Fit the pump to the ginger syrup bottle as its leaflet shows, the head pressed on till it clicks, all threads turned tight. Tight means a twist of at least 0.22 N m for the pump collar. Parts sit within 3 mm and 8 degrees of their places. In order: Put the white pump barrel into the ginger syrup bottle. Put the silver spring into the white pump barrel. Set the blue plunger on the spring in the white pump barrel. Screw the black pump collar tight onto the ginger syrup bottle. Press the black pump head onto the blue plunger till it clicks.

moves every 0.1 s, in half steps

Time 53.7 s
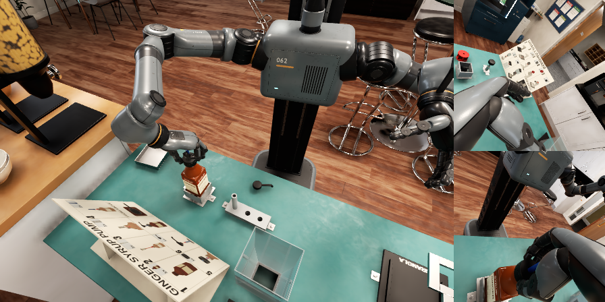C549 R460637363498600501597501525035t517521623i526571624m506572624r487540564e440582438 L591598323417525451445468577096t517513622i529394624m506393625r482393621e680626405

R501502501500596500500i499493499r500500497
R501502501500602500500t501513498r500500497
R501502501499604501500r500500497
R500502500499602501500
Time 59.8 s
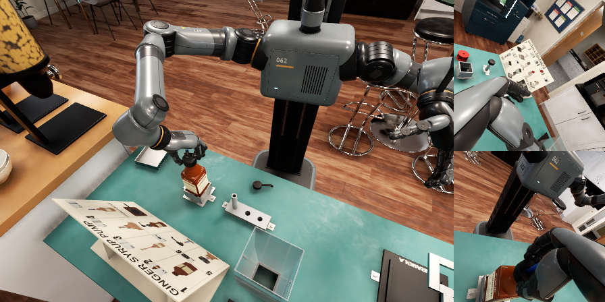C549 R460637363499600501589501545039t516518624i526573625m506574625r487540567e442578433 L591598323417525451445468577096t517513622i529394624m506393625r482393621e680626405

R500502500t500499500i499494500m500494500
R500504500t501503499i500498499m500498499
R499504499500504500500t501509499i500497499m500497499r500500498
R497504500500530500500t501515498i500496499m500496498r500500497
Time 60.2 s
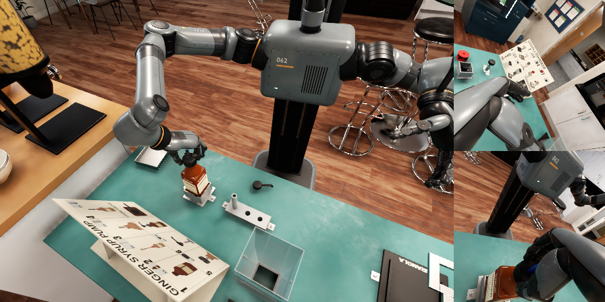C549 R460637363499600501590501544037t517518623i526571625m506571625r487540567e442579433 L591598323417525451445468577096t517513622i529394623m506393625r482393621e680626405

R500504500500560500500t501515498i500494499m500494498
R501504501500584500500i499492499m500493498r500500497
R501502501500596500500r500500497e489488585
R501504501499602501500
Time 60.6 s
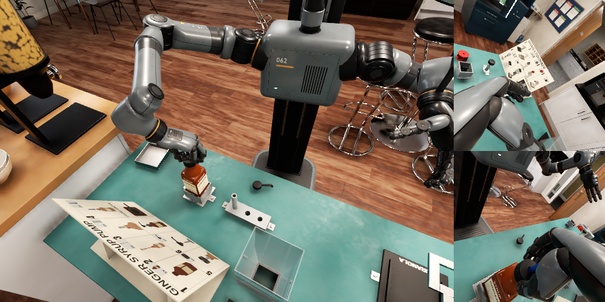C549 R460637363499600501599501490035t516520624i526571625m506572625r487540563e440577446 L591598323417525451445468577096t517513622i529394623m506393625r482393621e680626405

R501504501499602501500r500500497
R500504500499602499500
R500504500499598499500
R500504500499592501500t503514497r500501497
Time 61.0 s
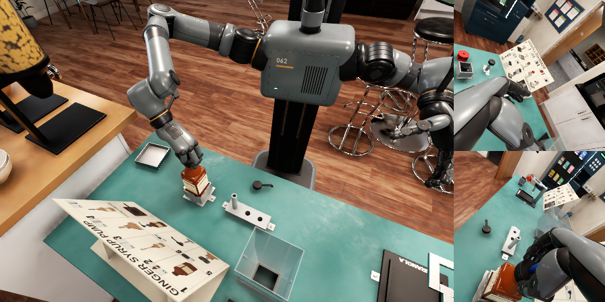C549 R461638363499600501567501426035t516520624i526571625m506572625r487540560e440577465 L591598323417525451445468577096t517513622i529394624m506393625r482393621e680626405

R500504500499588501500
R500504500497584500500
R500502500497582500500
R503502500499582501500r500501499
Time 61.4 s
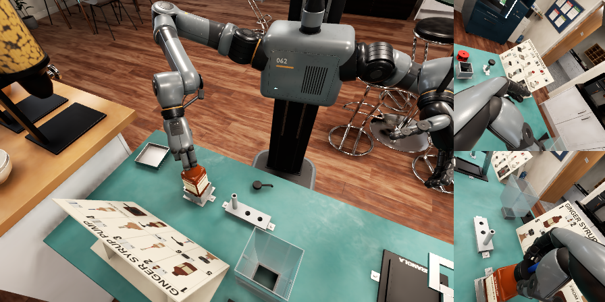C549 R461638362499600500511500401035t517520623i526571625m506572625r487541557e441578473 L591598323417525451445468577096t517513622i529394624m506393625r482393621e680626405

R501502499499590501500
R501502499499596501500
R500502500499600501500e490494440
R500502500500602500500
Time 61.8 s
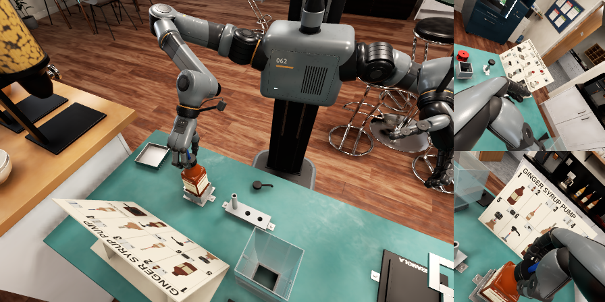C549 R461638362499600499445499416035t517521623i526571625m506572625r486542556e439578466 L591598323417525451445468577096t517513622i529394623m506393625r482393621e680626404

R499502499500602500500
R499502499499602501500e506486395
R499502501500602503500
R499502501501602501500
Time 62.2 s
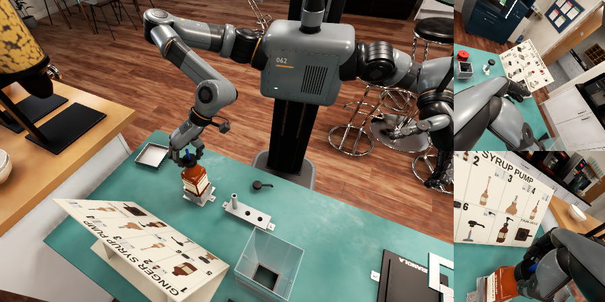C549 R460638361499600498403499475035t517520623i526571625m506572625r486542556e440575446 L591598323417525451445468577096t517513622i529394624m506393625r482393621e680626405

R499502501501596501500e524492411
R500502500501580501500e526486431
R501502501501552501500
hold
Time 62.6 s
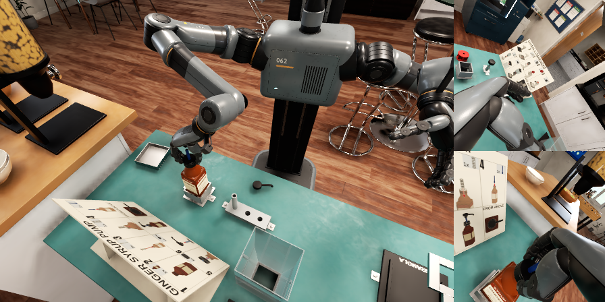C549 R460638361498600499405499532035t517521623i526571625m506572625r486542556e445574432 L591598323417525451445468577096t517513622i529394623m506393625r482393621e680626405

R501502501501504499500
Rt501513498i499492498m500492498r500501500
hold
Rt500511498i500493498m500493498
R501500501t500505499i500497499m500497499
Rt501500500i500501500m500501500r500499500
R500498500t501499500
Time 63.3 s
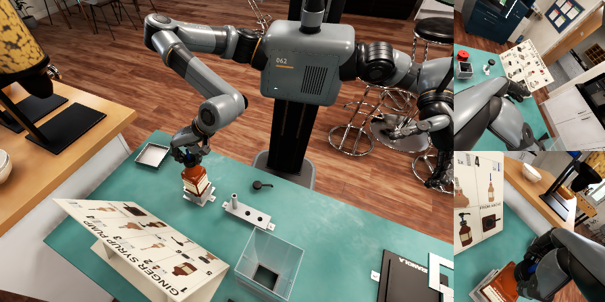C549 R460638361499600499406499533037t517519623i526572625m506573625r486543556e445574432 L591598323417525451445468577096t517513622i529394624m506393625r482393621e680626405

R500498500500498500500t500498500i500502500m500502500
R501498501500476500500t500498500i500502500m500502500
R501498501500446500500t500496500i500505500m500505500
R501496501500422500500t500496500i501508500m500506500r500499505e481500565
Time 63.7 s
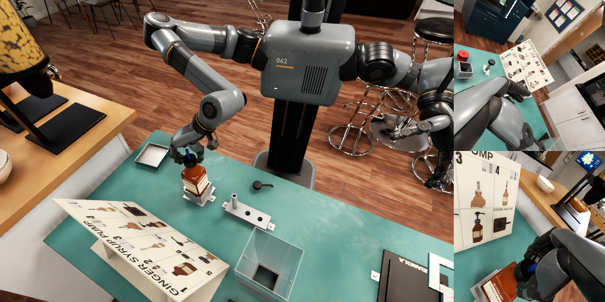C549 R460637361499600499400499507044t517516623i526576625m506577625r487542557e443574435 L591598323417525451445468577096t517513622i529394624m506393625r482393621e680626405

R501498501500406500500i501505500m500504500r500498506
R501498501500400500500t500499500r500498508
R500500503500398500500
R500500503499398499500r500500504
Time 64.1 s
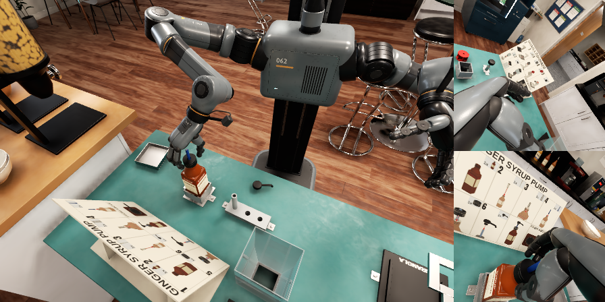C549 R461637362499600500421499438049t517514623i527580625m506579625r487540565e439576454 L591598323417525451445468577096t517513622i529394623m506393625r482393621e680626405

R500498503499398499500i500499499
R500498503499400499500
R500498503499402499500i500499500
R499500501499406499500
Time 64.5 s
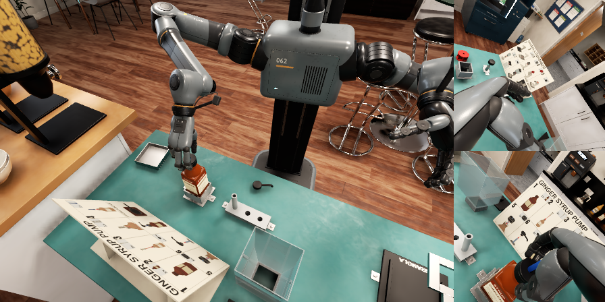C549 R461637362499600500483499402049t517514623i526579624m506579625r487540566e440578472 L591598323417525451445468577096t517513622i529394623m506393625r482393621e680626405

R497498500499412499500
R496498498501418499500
R497498500501420499500
R500500500501418499500e495486463
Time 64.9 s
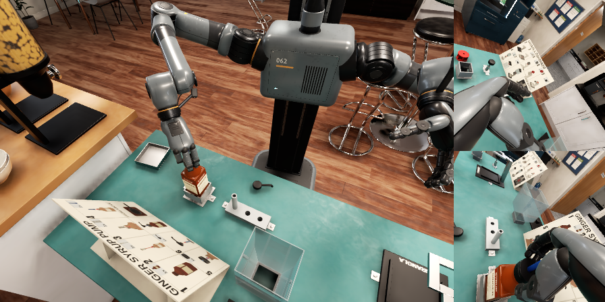C549 R461638363498600500543501410048t517514623i526579625m506579625r487540566e441577472 L591598323417525451445468577096t517513622i529394623m506393625r482393621e680626405

R500498500501412499500
R499496499500404497500
R499500499502400496500
R499500499503396497500e500500404
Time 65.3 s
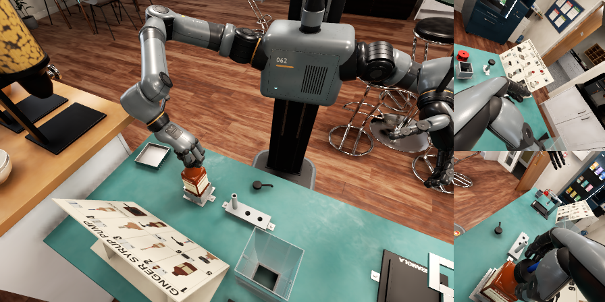C549 R460638363499600499591501459048t517514623i526579625m506579625r487540566e439576458 L591598323417525450445468577096t517513622i529394623m506393625r482393621e680626405

R500498500504396499500
R500496500504396499500
R500498500503408497500e515506414
R499500499501418499500
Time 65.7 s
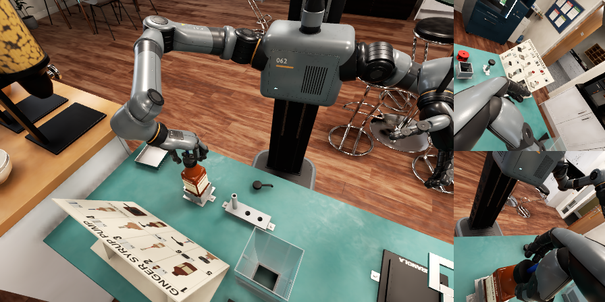C549 R460637363500600500596500529048t517514623i526579625m506579625r487540566e441577439 L591598323417525450445468577096t517513622i529394623m506393625r482393621e680626405

R497500500501446501500
R499500501501478501500
hold
hold
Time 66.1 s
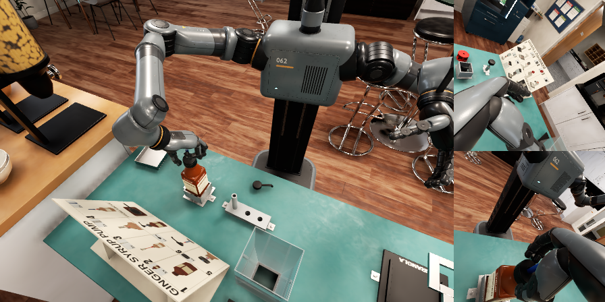C549 R460637363499600500589500545048t517514623i526579625m506579625r487540566e443578433 L591598323417525451445468577096t517513622i529394623m506393625r482393621e680626405

Rt500501500i500499500m500498499
R501502499t500505500i500495500m500494499
hold
R500502500t500505500i500495500m500495500
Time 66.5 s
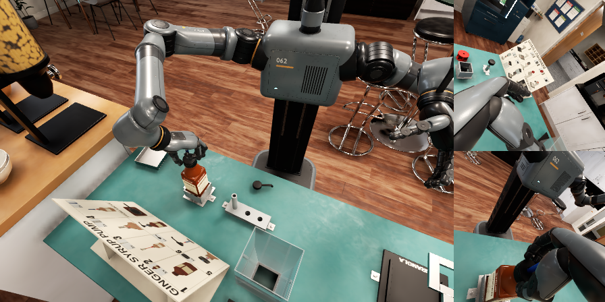C549 R460637363499600500589501545040t517518623i526575625m506574624r487540566e443578433 L591598323417525451445468577096t517513622i529394624m506393625r482393621e680626405

R499502501t500504500i499495500m500496500
Ri500495500m500501500
R500504500t500499500i499495500m500501500
R500504500500504500500t500502500i500499500m500498500
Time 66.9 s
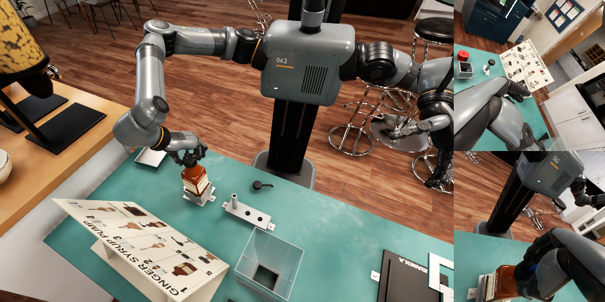C549 R460638363499600500590501545037t517519624i526571625m506575624r487540566e443578433 L591598323417525451445468577096t517513622i529394624m506393625r482393621e680626405

R500504500500530500500t501507499i500497499m500495499r500500499
R500502500500560500500t501513498i500495499m500494499r500500497
R501500501500582500500t501514497i500494498m500494498e487488568
R501500501500596500500i499493499m500493499r500500497
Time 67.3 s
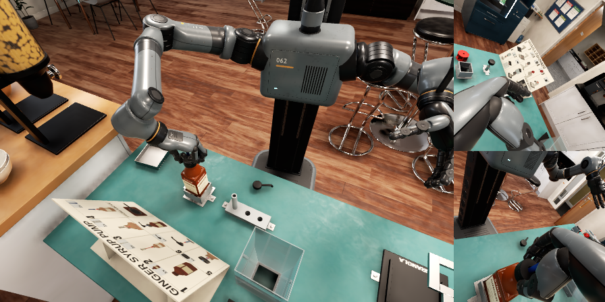C549 R460638363499600501600501499034t516521623i526571625m506573624r487540564e441577442 L590598323417525451445468577096t517513622i529394623m506393625r482393621e680626405

R501500501499602501500r500500497
R501500501499602501500
R501502501499602501500i499492498m500493498r500500497
R500502500499602501500
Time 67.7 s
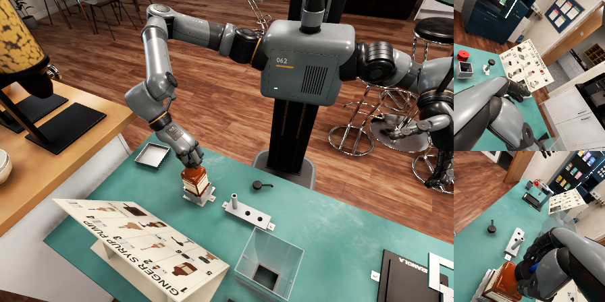C549 R461638363499600501572501431034t516521623i526570625m506573625r487540560e439576461 L591598323417525451445468577096t517513622i529394624m506393625r482393621e680626405

R500502500497596500500t503513498r500501497
R500502500497586500500
R501500499499580501500
R501500499499582501500t502513498i499493499r500501498
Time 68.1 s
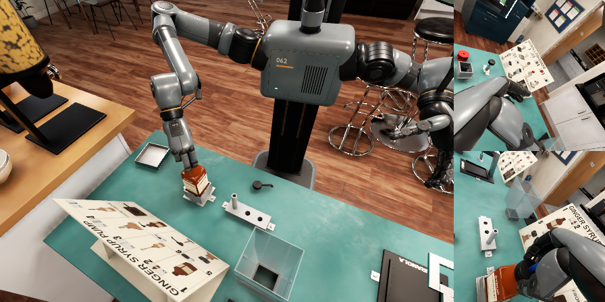C549 R461638362500600500517500401034t517521623i526570625m506572624r487541558e441577472 L591598323417525451445468577096t517513622i529394624m506393625r482393621e680626405

R503500500499584501500
R503500500499588501500
R501500499499594501500
R500500497499600501500e493488435
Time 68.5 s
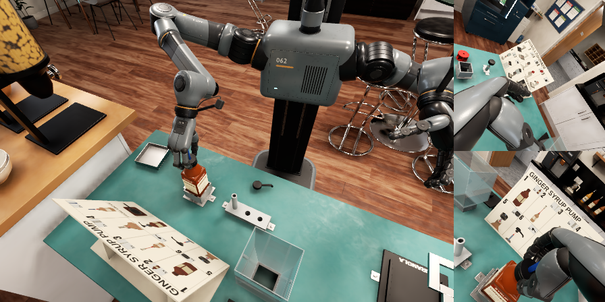C549 R461638362500600499452499412034t517521624i526571625m506573625r487542556e440578470 L590598323417525451445468577096t517513622i529394623m506393625r482393621e680626405

R500500497500602503500
R499500499500604503500
R499500499500604503500
R499500499501604501500e516484391
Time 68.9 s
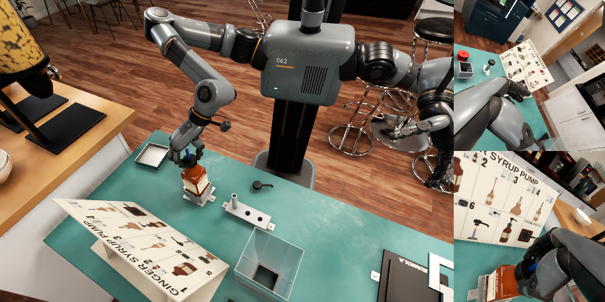C549 R461638361500600498405499469034t517521624i526571625m506573625r487542556e440575451 L591598323417525450445468577096t517513622i529394624m506393625r482393621e680626405

R499500499501600501500
R500500500503592503500
R500500500503578503500e523494431
R500500500501548501500
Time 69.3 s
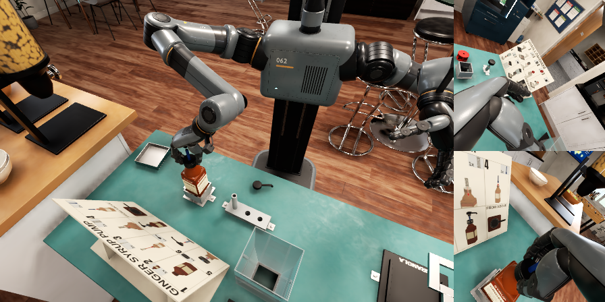C549 R460639361499600499405499530034t517521624i526571625m506573625r487542556e444573433 L591598323417525450445468577096t517513622i529394624m506393625r482393621e680626405

hold
hold
hold
Rt501510498i500494498m500494498r500501500
R500498500t500504500i500498500m500498500
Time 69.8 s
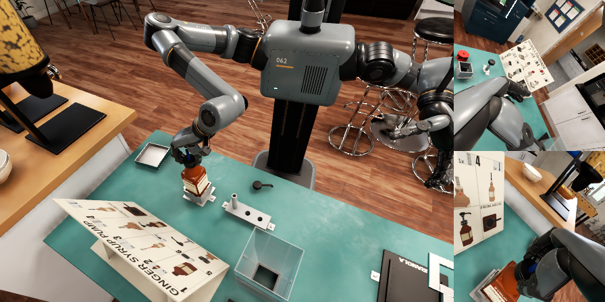C549 R460639361498600499406499533034t517521624i526571625m506573625r486543556e445573431 L591598323417525451445468577096t517513622i529394624m506393625r482393621e680626405

R500496500t500499500i500501500m500501500r500499500
R501496501500496500500t500499500i500501500m500501500r500499500
R501496501501470501500t500498500i500502500m500502500
R501496501500442500500t500498500i500502500m500502500
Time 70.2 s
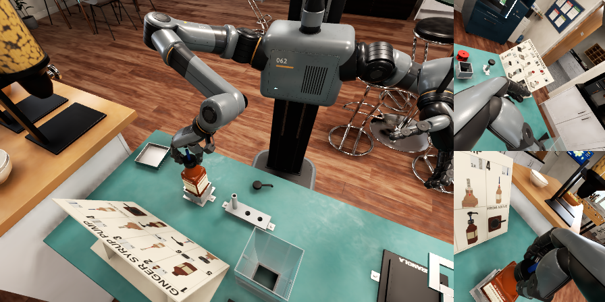C549 R460638361498600499402498519039t517519624i526573625m506575625r487542556e444573433 L591598323417525451445468577096t517513622i529394624m506393625r482393621e680626405

R501498501500418500500t500495500i501506500m500505500r500500501
R501500501500404500500t500495500r500499505
R501500501500400500500m500503500e483508599
R501500504500398500500r500499505
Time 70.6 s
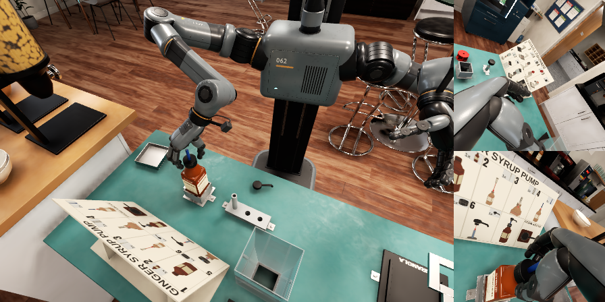C549 R461638361499600499413498451048t517515624i526579625m506580625r487541561e440575450 L591598323417525451445468577096t517513622i529394624m506393625r482393621e680626405

R503498503500398500500r500499506
R501498504501398499500
R500498503500400497500
R499500501500402497500
